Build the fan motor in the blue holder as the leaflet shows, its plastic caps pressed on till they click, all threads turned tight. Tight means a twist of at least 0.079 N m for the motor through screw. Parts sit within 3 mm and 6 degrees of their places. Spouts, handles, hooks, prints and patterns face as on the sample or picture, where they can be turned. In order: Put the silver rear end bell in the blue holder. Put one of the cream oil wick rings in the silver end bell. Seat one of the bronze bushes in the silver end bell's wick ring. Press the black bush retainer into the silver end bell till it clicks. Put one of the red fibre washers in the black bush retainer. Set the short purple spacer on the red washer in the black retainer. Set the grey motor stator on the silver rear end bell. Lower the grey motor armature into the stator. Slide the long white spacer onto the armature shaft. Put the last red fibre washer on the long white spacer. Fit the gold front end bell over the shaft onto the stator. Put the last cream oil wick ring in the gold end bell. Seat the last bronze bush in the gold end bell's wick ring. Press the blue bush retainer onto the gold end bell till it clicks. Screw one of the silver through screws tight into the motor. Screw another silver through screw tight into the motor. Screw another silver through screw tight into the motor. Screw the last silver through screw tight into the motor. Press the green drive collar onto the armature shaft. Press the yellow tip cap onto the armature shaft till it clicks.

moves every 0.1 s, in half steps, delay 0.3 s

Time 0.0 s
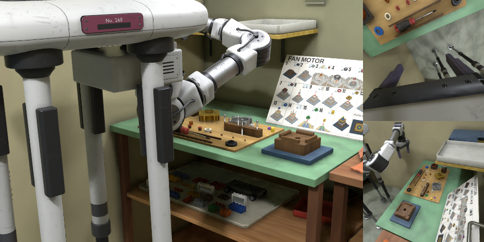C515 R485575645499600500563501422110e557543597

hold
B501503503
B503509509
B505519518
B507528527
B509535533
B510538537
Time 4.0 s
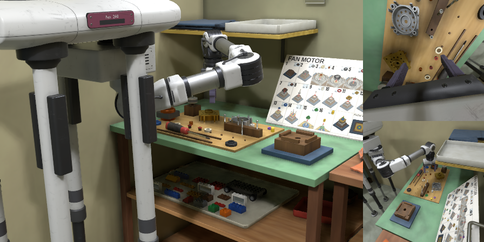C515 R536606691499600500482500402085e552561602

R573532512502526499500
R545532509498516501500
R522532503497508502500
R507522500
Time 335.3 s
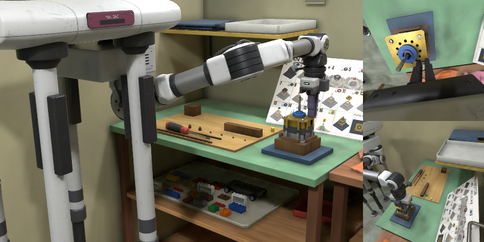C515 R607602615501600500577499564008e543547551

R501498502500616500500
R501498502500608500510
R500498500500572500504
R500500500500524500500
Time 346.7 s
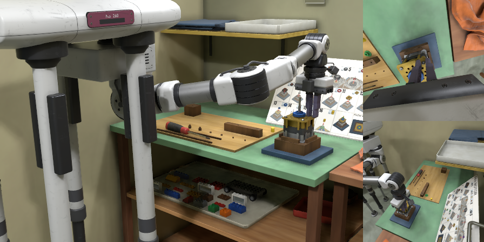C515 R607602615500600500568500426009e547562550

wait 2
R500500500500544500500
R500500500500590500500
R500500500500614500500
R500500500500614500500
R500500500500616500500
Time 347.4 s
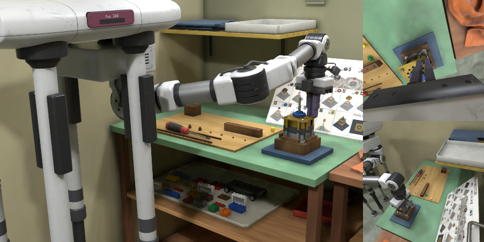C515 R607602615500600500544500410008e547561550

R500500500500616500500
R500500500500616500500
R500500500500616500500
R501500502500616500500
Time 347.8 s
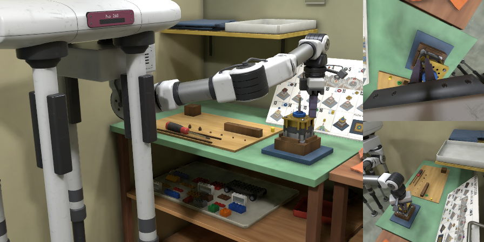C515 R607602615500600501467501406008e546559549

R501500502500616500500
R501500502500616500500
R501500502501616502500
R500500500501616502500
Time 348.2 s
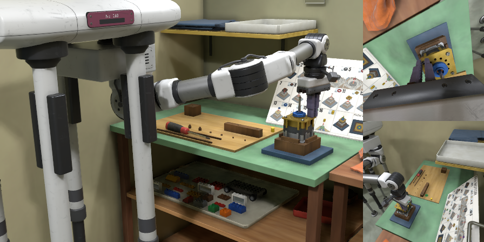C515 R607602615501600500414501448008e546557549

R500500500500618500500
R501500502500618500500
R501500502500616500500
R500500500500616500500
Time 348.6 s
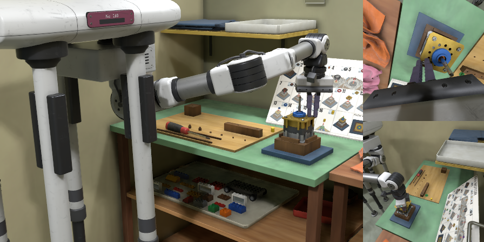C515 R607602615500600501406500534008e545553549

R500500500500616500500
R500500500500618500500
R498500501500618500500
R498500501500616500500
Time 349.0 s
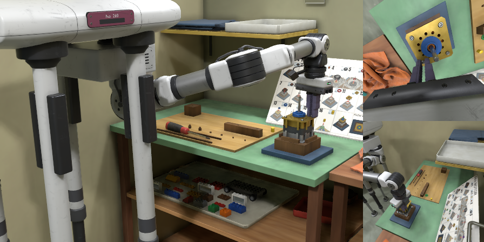C515 R608602615501600500450500586009e544551550

R498500501500616500500e500500500
R500500503500616500500
R500500503501618502500e501502502
R501500504500618500500e501504502
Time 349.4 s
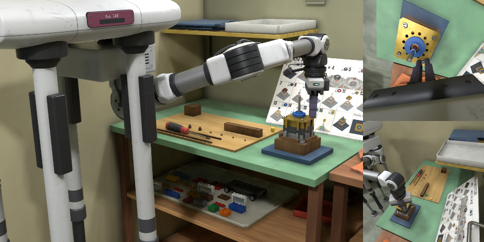C515 R608602615501600500536500593009e543546551

R501500504500616500500
R502500503502616499500
R502500503502618499500e495484504
R501500502500618500500
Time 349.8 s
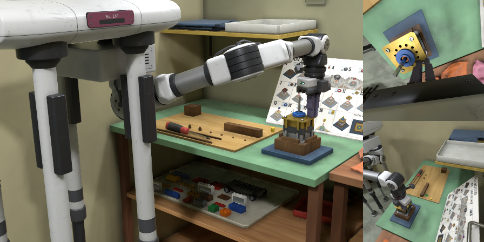C515 R607602615500600500587500548009e543547551

R501500502500610500500
R502500499500572500500
R500500500500532500500
hold
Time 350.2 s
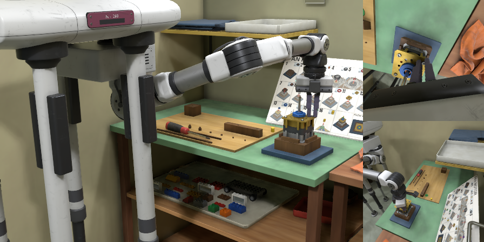C515 R607602615500600500593500463009e542543552

hold
R500500500500500500510
R500500500500500500506
hold
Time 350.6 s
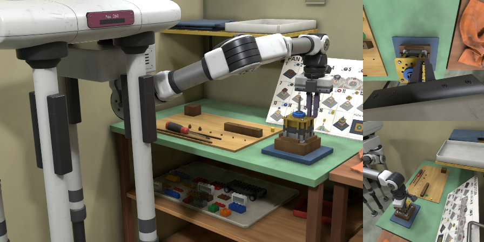C515 R607602615500600500587500451008e541542552

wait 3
R500496500
R500478500
R500456500
R500432500e499494506
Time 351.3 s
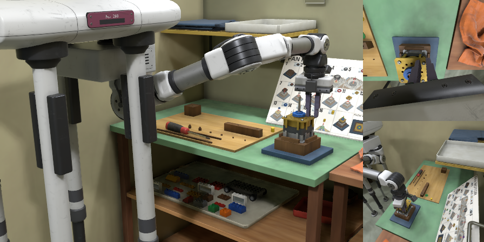C515 R607602615500600500587500451014e541542552

R498422501e502498506
R496426505e505502509
R491440512500492500500e506502511
R483464521500460500500e507508510
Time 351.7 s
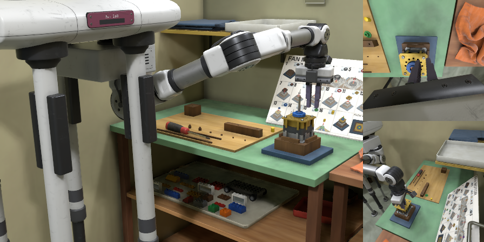C515 R607593615501600500587500451014e541540553

R479482529500426500514
R476494534500404500500
R477498535500400500500
R476504534500400500500
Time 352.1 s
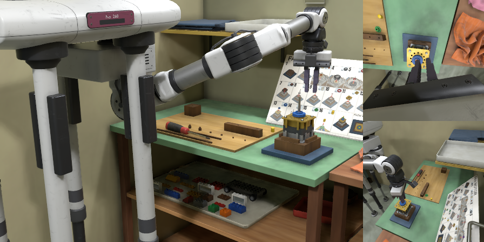C515 R605582618500600501594500466014e542541555

R476506534500400500500
R477510533500400500500
R477514533500400500500
R479520531500400500500
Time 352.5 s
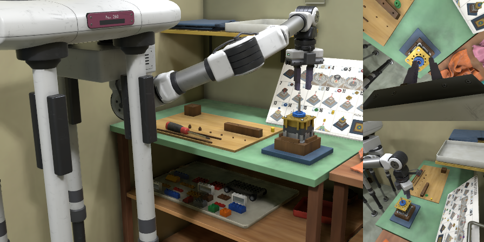C515 R600582626500600500591499541028e544544557

R479522529500400500500
R479526529501400502500
R481526527501400502500
R481528527500400500500
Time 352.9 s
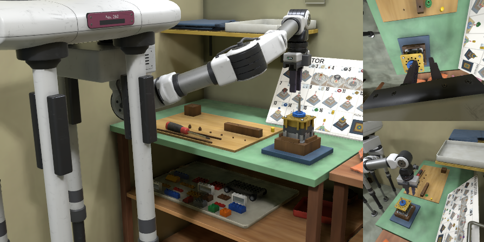C515 R596585631500600500552499586028e546547558

R481526527500400500500e506510508
R482528526500400500500e505504509
R482526526500400500500
R482528526500400500500
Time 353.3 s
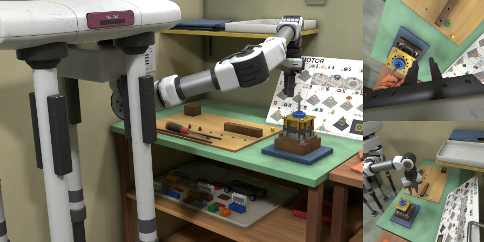C515 R592590637500600500485500599028e548552560

R481528527501398502500
R481528527501400502500e507518510
R481528527500400500500e503500510
R481528527500400500500e503502510
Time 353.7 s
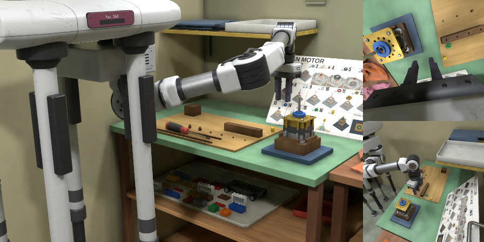C515 R588596642500600500425500567028e549555562

R481528525501400502500
R482528526501400502500
R482526526501400502500
R481526527500400500500
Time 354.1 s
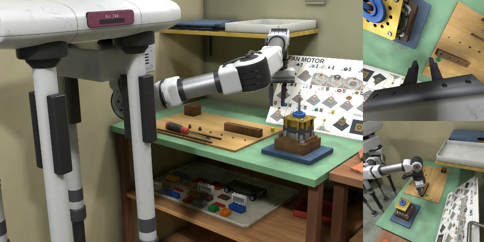C515 R584601648500600500400500503028e551556564

R481528525500400500500
R481528527500398500500
R482528526501400502500
R481528527501400502500
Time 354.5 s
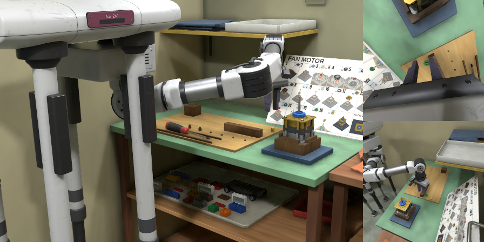C515 R580608654500600499426500432028e553563568

R482528526501400502500
R481528527500400500500
R482528526500400500500
R483530523500400500500
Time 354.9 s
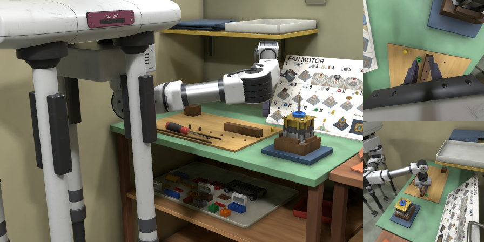C515 R576613659500600500487500401028e554567572

R487532520501404502500
R491534512501428502500
R495532506500458500500
R497522502500482500500
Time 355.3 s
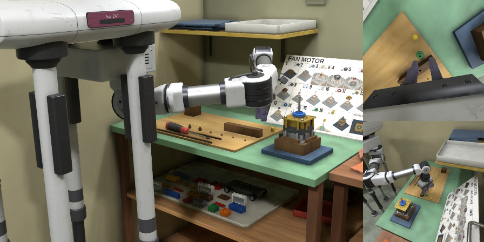C515 R573618663500600500545500411028e555570575

hold
hold
hold
R501512504
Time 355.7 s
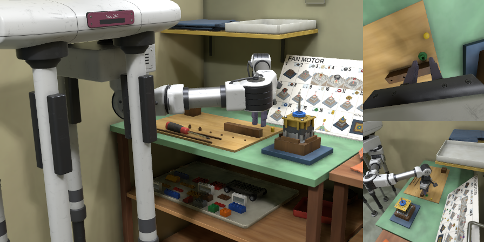C515 R572624664500600500568500427028e555574576

R502524506
R502530506
R501526502
R500520500
R500514500
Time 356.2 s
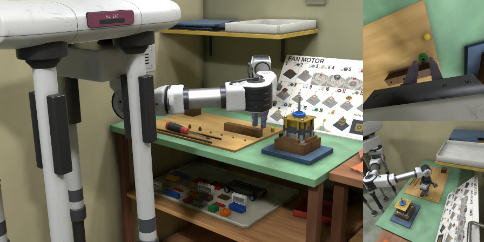C515 R572627665500600500568500426028e555576576

R500508500
hold
hold
R500500500500500500472
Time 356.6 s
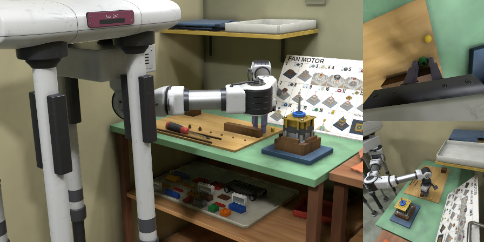C515 R572630665500600500568500426028e555577576

hold
hold
hold
hold
hold
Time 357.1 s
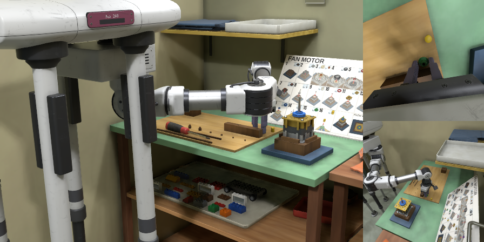C515 R572631665500600500568500426016e555577576

R500496500
R500482500
R502464499
R504438495500502500500
R506420485500506500500
